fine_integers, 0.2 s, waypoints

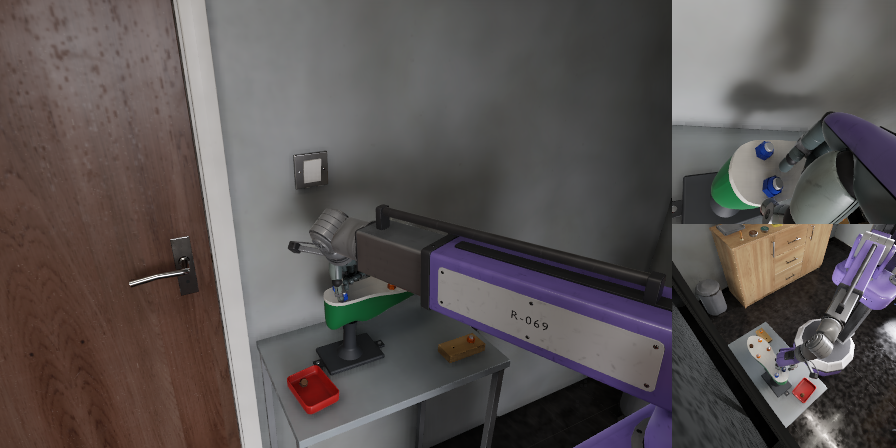R 708 117 212, -2 0 -100, 72 -69 -1, 14, tips 15 24 122, 15 71 123, 7 36 86, -9 31 78, -19 33 70. Base. Camera -53 488 755, 83 -39 -41, -43 -90 -2
70782,11725,21214,-28816,-12372,284,1438,1501,2391,12151,1490,7088,12252,652,3571,8606,-896,3089,7786,-1863,3252,6995,0,0,0

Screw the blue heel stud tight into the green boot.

70786,11656,21262,-25084,-18875,128,1435,1509,2401,12153,1477,7111,12253,646,3590,8641,-859,3035,7669,-1807,3252,7089,12,-6,-2
